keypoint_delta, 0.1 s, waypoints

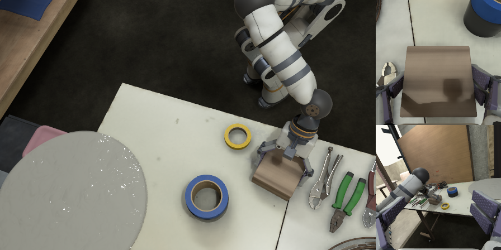R -18 582 783, 11 7 -99, -95 30 -9, 120. L 161 881 248, -27 86 -43, -85 0 53, 110. Camera 921, -9 91 41, 100 10 0

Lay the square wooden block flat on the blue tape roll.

R500500500 L496475499512500492489500507
